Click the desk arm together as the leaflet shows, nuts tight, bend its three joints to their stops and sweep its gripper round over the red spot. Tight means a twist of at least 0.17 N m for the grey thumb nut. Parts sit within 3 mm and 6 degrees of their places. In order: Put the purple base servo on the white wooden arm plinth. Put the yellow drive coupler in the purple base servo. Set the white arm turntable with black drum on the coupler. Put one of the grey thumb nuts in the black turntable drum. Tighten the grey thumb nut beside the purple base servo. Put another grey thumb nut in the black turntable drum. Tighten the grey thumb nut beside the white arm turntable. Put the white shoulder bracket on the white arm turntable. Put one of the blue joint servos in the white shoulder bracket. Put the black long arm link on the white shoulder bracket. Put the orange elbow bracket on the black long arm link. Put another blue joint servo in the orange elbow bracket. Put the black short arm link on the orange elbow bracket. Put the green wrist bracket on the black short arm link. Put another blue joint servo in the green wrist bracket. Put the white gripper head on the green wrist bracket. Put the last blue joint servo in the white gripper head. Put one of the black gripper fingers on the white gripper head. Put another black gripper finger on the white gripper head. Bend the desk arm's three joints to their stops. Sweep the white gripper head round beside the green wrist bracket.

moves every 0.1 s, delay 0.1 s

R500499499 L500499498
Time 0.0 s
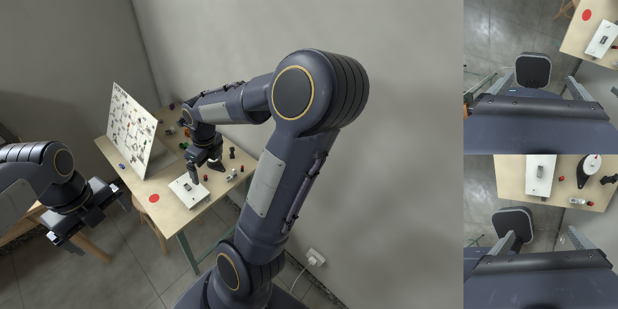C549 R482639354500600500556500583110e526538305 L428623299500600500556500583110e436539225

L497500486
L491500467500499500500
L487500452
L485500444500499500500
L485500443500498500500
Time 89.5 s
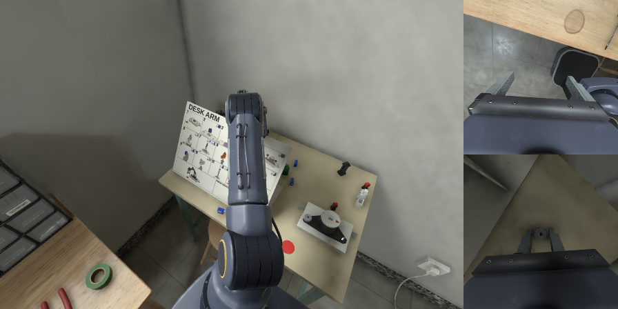C549 R501679427479598498486499599025e509585360 L389626161500600500541500591110e463560137

hold
hold
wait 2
R506484495
R514470488500501500500
R526469478500505500500e508465481
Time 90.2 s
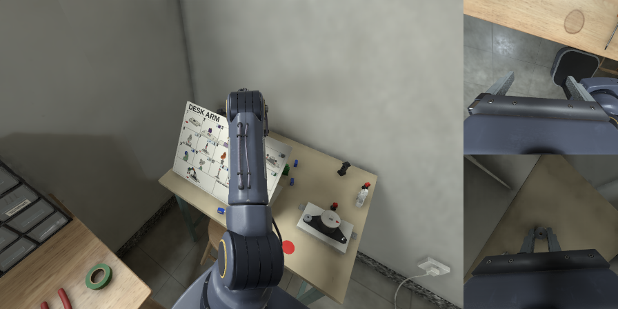C549 R502675426479598498487499599024e510583359 L389626161500600500541500591110e463560137

R537478469500510500500
R542485465500513500500
R544488464499514500500
R544489463499516500500
R543490464500517500500
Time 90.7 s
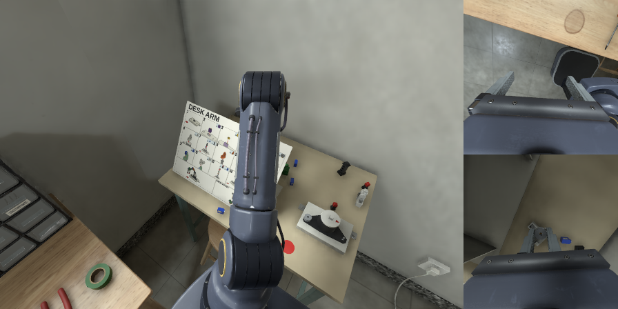C549 R523666409479598502508499600024e517565347 L389625161500600500541500591110e463560138

R544489463500519500500
R544489463499519500500
R543490465499520500500
R544490465499521500500
R544490464500522499500
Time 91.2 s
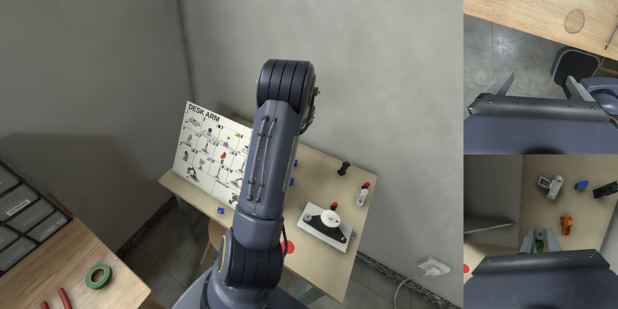C549 R546660390481598509542500591024e525553335 L389625161500600500541500591110e463560138

R545490463500522499500
R544490464500522500500
R544489464499522500500
R543485464499523500500
R540480464500523500500
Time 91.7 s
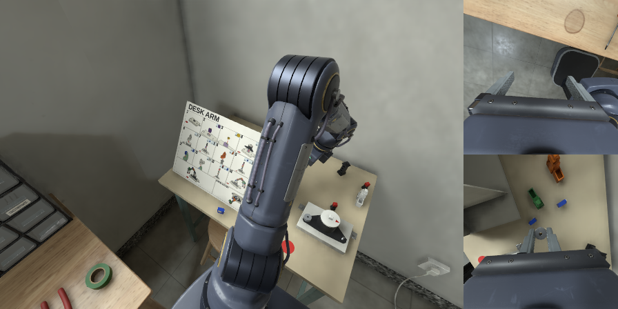C549 R570655370487598516576500565024e529548325 L389625161500600500541500591110e462560138

R535472465500522500500
R530469465500521500500
R523478458499521500500
R515494451499519500500
R510509447500518500500
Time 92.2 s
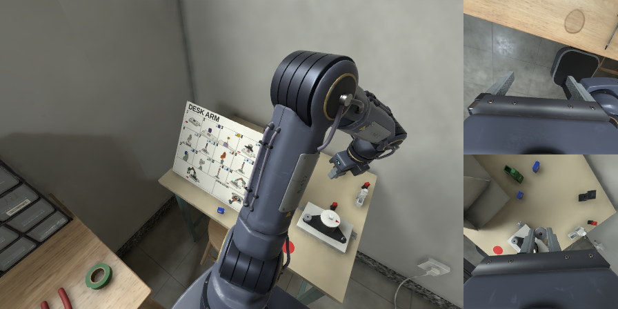C549 R586643349494598520595500530024e529542315 L389625161500600500541500591110e462560138

R507519448500517500500
R506523449499516500500
R505525449499515500500
R504525454500513499500
R503525462500510499500
